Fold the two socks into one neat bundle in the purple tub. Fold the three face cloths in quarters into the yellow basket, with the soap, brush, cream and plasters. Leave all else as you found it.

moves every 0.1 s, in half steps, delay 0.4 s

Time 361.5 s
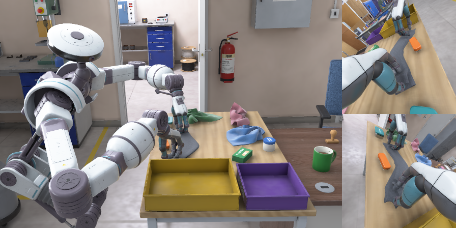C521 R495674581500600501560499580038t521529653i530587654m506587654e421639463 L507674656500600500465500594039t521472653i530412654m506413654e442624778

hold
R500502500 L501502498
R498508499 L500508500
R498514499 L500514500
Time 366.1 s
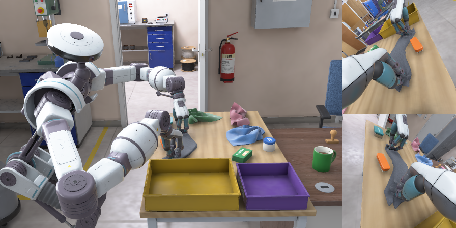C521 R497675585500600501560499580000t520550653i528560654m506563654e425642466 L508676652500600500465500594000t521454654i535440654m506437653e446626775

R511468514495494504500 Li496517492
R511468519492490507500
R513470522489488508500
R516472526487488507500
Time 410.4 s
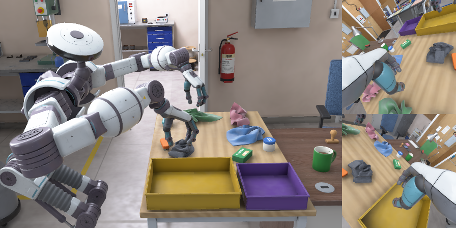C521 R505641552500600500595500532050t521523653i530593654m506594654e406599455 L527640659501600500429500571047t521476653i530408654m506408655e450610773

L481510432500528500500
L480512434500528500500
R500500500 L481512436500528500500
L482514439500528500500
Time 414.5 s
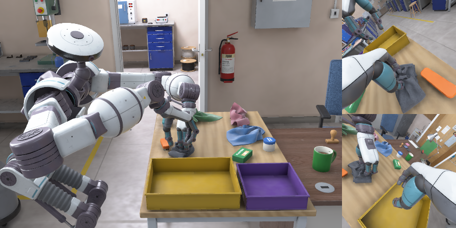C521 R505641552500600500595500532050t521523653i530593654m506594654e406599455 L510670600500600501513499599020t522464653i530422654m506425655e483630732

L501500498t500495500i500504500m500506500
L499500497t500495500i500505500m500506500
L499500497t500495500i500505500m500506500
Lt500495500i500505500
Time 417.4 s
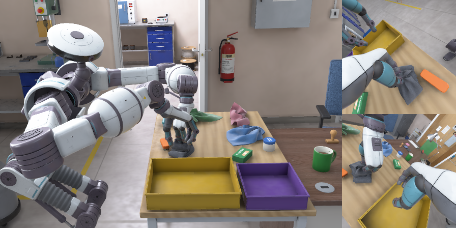C521 R505641552500600500595500532050t521523653i530593654m506594654e406599455 L508662598507595531521468592000t522454654i528433656m504441654e492611714

L495514479516504495500
L497514485513502496500
L497510487510502498500
L496508494505502498500
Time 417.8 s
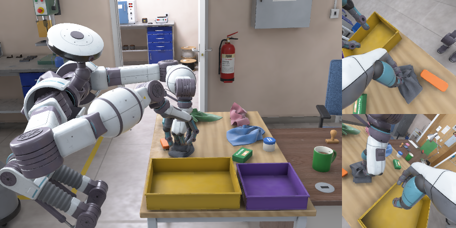C521 R505641552500600500595500532050t521523653i530593654m506594654e406599455 L507664594512589544522454586000t522454654i528433656m504441654e495607702

hold
hold
hold
L501502498
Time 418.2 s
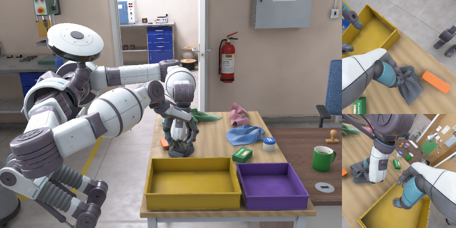C521 R505641552500600500595500532050t521523653i530593654m506594654e406599455 L507666592514585551523447582000t522454654i528433656m504441654e497606696

L500504496502500501500
L499508493
L499510493503500499500
L499510493503500499500
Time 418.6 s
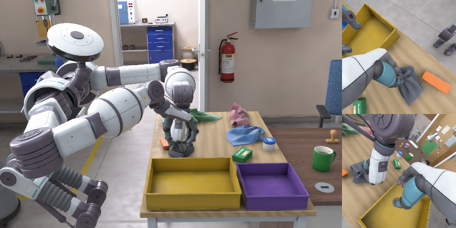C521 R505640552500600500595500532050t521523653i530593654m506594654e406599455 L506666592515585551523447582000t522454654i528433656m504441654e497606696

L499510493503500499500
L498508495503498499500
L497506496503500499500
hold
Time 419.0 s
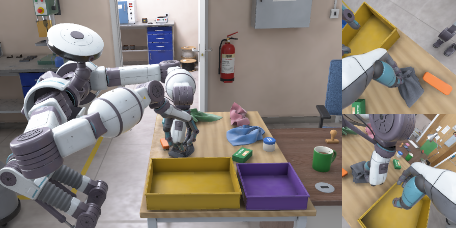C521 R505641552500600500595500532050t521523653i530593654m506594654e406599455 L506668591514584552523446581000t522454654i528433656m504441654e497607693

hold
hold
Lt503471489i501519492m502505497
Lt501486494i501506496m501494499
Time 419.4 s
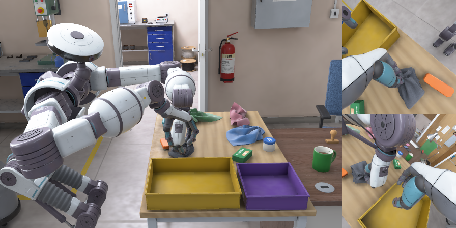C521 R505641552500600500595500532050t521523653i530593654m506594654e406599455 L506669590515583554522444580000t522454654i528433656m504441654e497607692

Lt500504498i501491499m501484500
Lt499511499i500485500m500479502
Lt499514500i500487499m501484501
hold
Lt500503500i500499499m500498499
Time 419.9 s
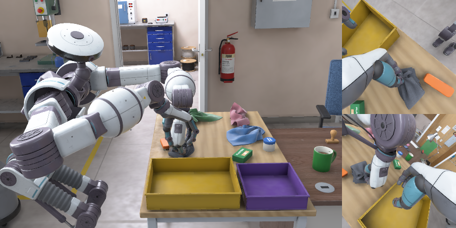C521 R505641552500600500595500532050t521523653i530593654m506594654e406599455 L506669590515583554522444580000t522453653i530430655m505434653e497607692

Li500501500
hold
Lt500496500i500499500
Lt500493499i500501500m500501500
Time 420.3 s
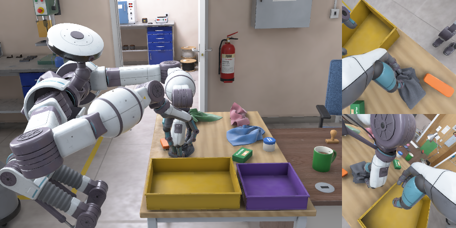C521 R505641552500600500595500532050t521523653i530593654m506594654e406599455 L506669590515583554522444580026t522465653i530419654m506419654e497607692

Lt500492498i500502499m500502499
L501498498t500495499m500502500
L500494496t500505501i500500501m500499501e500488496
L499488493m500499501
R500500500 L497486492
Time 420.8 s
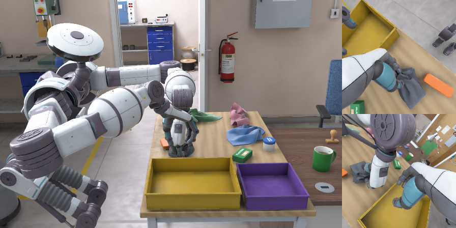C521 R505641552500600500595500532050t521523653i530593654m506594654e406599455 L506669590515583554522444580019t522459652i530420654m506420654e497607692

L497488492
L498488490
L499490493
hold
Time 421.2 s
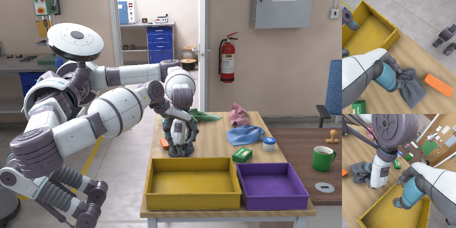C521 R505641552500600500595500532050t521523653i530593654m506594654e406599455 L506667589515583554522444580024t522463653i530419655m506420655e497605691

L500498500
hold
hold
L503488504497496501500
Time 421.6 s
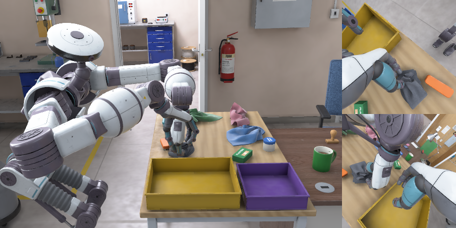C521 R505641552500600500595500532050t521523653i530593654m506594654e406599455 L505665587515583554522444580024t522464653i530420655m506420655e497604689

L503474508492492503500
L505462516486490502500
L508460524483486503500
L512460533481480502500
L516464544482476500500e483494577
L518468554484474501500e479496586
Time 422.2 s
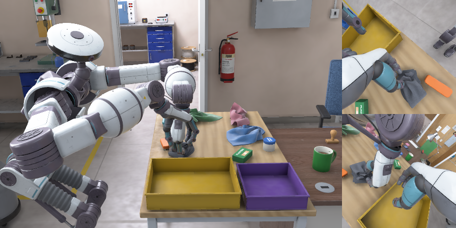C521 R505641552500600500595500532050t521523653i530593654m506594654e406599455 L506662588512585551520448583024t522464653i530420655m506420655e497604694

L517470563484472501500e474502590
L519474568482472500500e469508596
L521476573483474498500e464508598
L523480579485474499500e459506594
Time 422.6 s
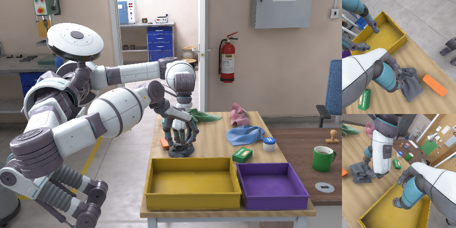C521 R505641552500600500595500532050t521523653i530593654m506594654e406599455 L508653596504592540506460591024t522464653i530420655m506420655e494603709

L523480579485472499500e455508594
L523482579484472501500e450514594
L523486579484472501500e447516590
L525486575486472497500e448510581
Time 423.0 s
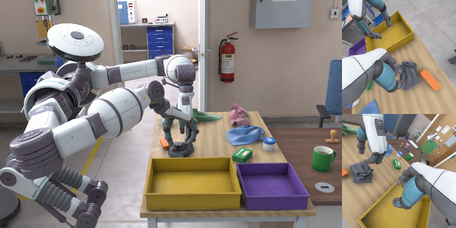C521 R505641552500600500595500532050t521523653i530593654m506594654e406599455 L512649609499595530490470595024t522464653i530420655m506420655e486604728

L525488574488472496500e447502574
L525486569491472495500e449500566
L527484570492470494500
L529490571492470494500
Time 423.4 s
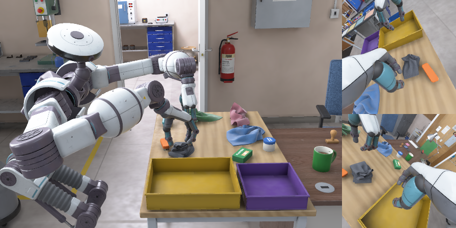C521 R505641552500600500595500532050t521523653i530593654m506594654e406600455 L516646624494598518471481594024t522464653i530420655m506420655e476607746

L531490572492470494500
L531492572491470495500
L532490570492470494500
L530492565494474495500e458498539
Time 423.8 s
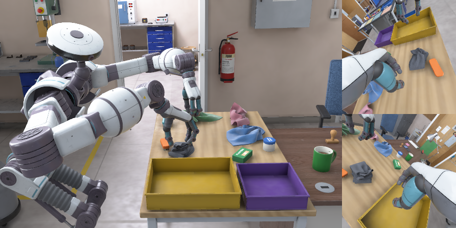C521 R505641552500600500595500532050t521523653i530593654m506594654e406599455 L523642640496599509449490585024t522464653i530420655m506420655e466607759

L527494557494476495500e464496531
L522496545496482495500e469500527
L517496533497486496500
L509500518
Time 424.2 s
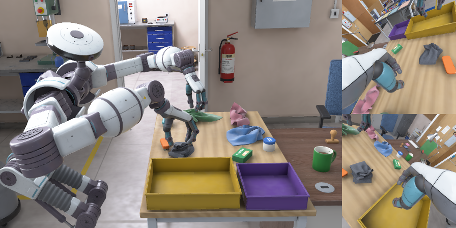C521 R505640552500600500595500532050t521523653i530593654m506594654e406599455 L529641654498600503432496573024t522464653i530420655m506420655e456608768

hold
hold
hold
R498500513500496500500t500499500i500501500m500501500
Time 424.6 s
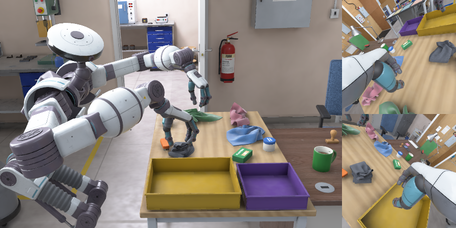C521 R505640552500600500595500532050t521523653i530593654m506594654e406599455 L533640661500600500425500566024t522464653i530420655m506420655e452608772

R496500525503492499500
R495502540504484497500
R495506549503480495500
R493510557503476495500
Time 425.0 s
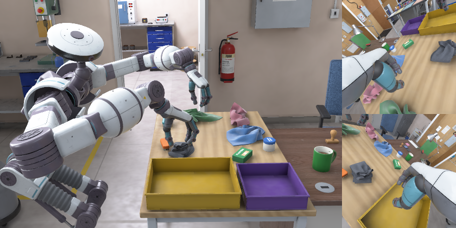C521 R505641552500600500595500532050t521523653i530593654m506594654e406599456 L533640661500600500425500566024t522464653i530420655m506420655e452608772

R492514559505474494500
R494518560507472495500e520496506
R493520557507470495500
R495524554505470494500
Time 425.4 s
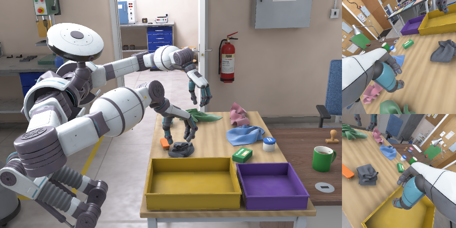C521 R504641561502600501590497543051t521522653i530594654m506594654e410599457 L533640661500600500425500566024t522464653i530420655m506420655e452608772

R495528549505470494500
R497530546505472494500
R499530542507472495500
R498534539507472495500
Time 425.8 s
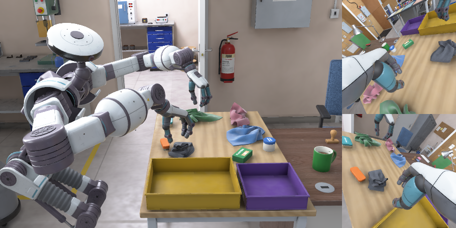C521 R503645573505600506579492560052t521522653i530594654m506594654e415598458 L533640661500600500425500566024t522464653i530420655m506420655e452608772

R500536536507472495500
R502538532508474493500
R501542530511476492500e516514508
R501550525511480492500
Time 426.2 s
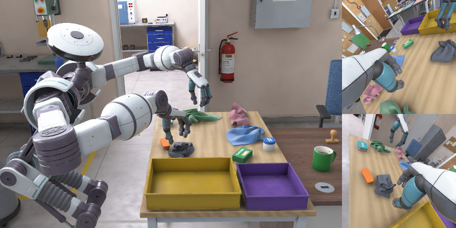C521 R502651582508599511565487575052t521522653i530594654m506594654e420601460 L533640661500600500425500566024t522464653i530420655m506420655e452608772

R503556517510482494500
R502556510508488497500
R501546503
R500536500
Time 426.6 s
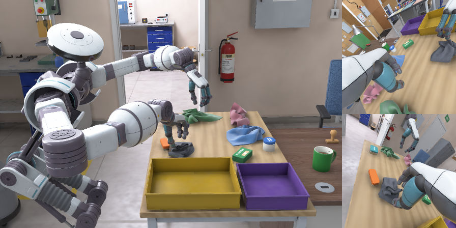C521 R503660590511598519548478585052t521522653i530594654m506594654e424604461 L533640661500600500425500566024t522464653i530420655m506420655e452608772

R498526499
R500516500
R500506500
hold
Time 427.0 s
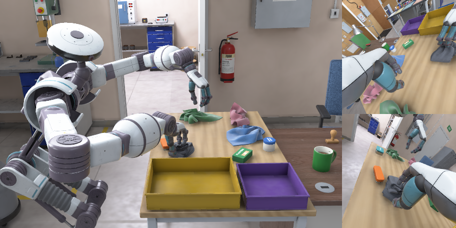C521 R503670591511597523543475586052t521522653i530594654m506594654e425608462 L533640661500600500425500566024t522464653i530420655m506420655e452608772

hold
hold
R500504500
R500506500
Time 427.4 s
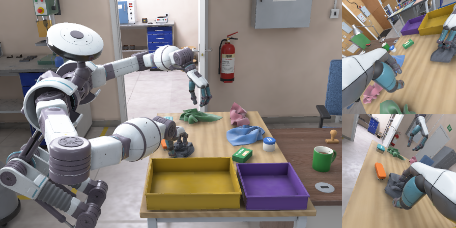C521 R503672591511597523544475586052t521522653i530594654m506594654e425609462 L533640661500600500425500566024t522464653i530420655m506420655e452608772

R500508500
R501506498
R500506500
R500506500
R500508500
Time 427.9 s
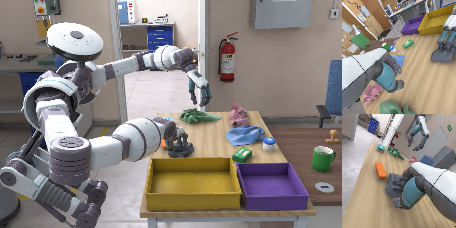C521 R503673591511597523544475586052t521522653i530594654m506594654e425609462 L533640661500600500425500566024t522464653i530420655m506420655e452608772

R500508500
hold
Rt501499500
L502500501
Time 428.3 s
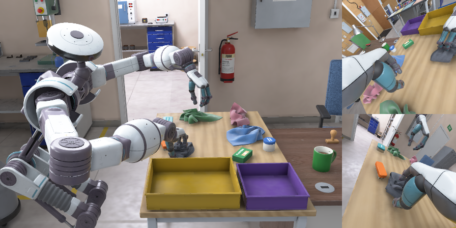C521 R503674591511597523544475586051t521523653i530594654m506595654e425610462 L533640661500600500425500566024t522464653i530420655m506420655e452608772

Rt501498500
R500506500
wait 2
Rt500502500i500497500m500497500
Rt500504500i500495500m500495500
R501506503
Rt500504500i500495500m500495500
R501506503t500503500i500495500m500495500
R501508503t500503500i500495500m500495500
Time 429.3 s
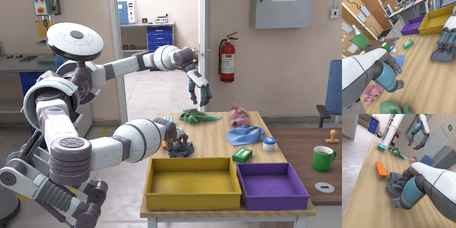C521 R503674591511597522544475587050t521523653i530593654m506593654e425610462 L533640661500600500425500566024t522464653i530420655m506420655e452608772

Rt500503500i500495500m500495500
R501506503t500504500i500495500m500495500
R502506505i500495500m500495500
R502508505t500504500i500495500m500495500
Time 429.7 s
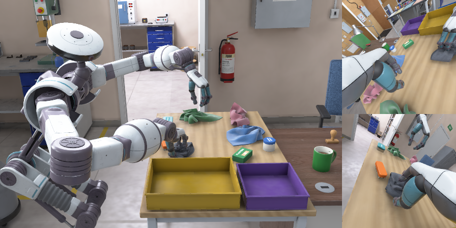C521 R503674591511597523544475586039t521527653i530587655m506587654e426610462 L533640661500600500425500566024t522464653i530420655m506420655e452608772

Rt500504500i500494500m500495500
Rt500504500i500494500m500495500
R501506503t500504500i500494500m500494500
R501508503t500505500i500493499m500494499
